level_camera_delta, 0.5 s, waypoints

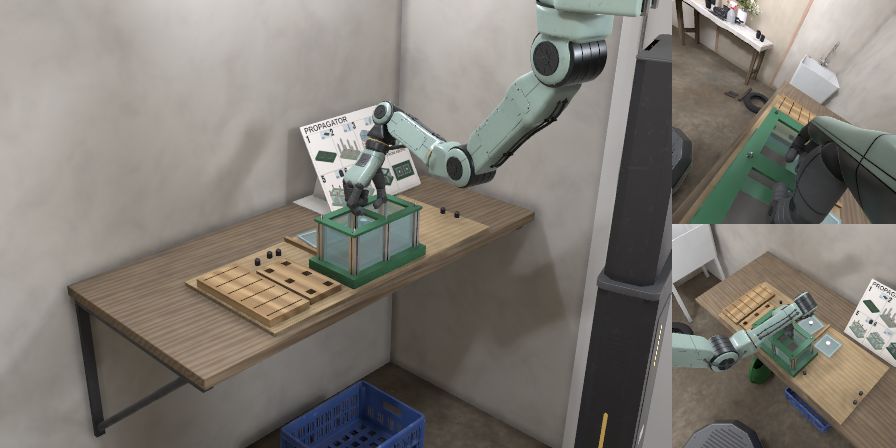R 90 893 2049, 11 99 0, -74 8 -66, 21, tips 22 28 129, 23 84 130, 8 52 89, -13 48 79. Base. Camera 1913, 0 41 91, 100 0 0

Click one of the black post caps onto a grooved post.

R500465500500500500499t500500500i500500500m500500501r500500500 B500500500
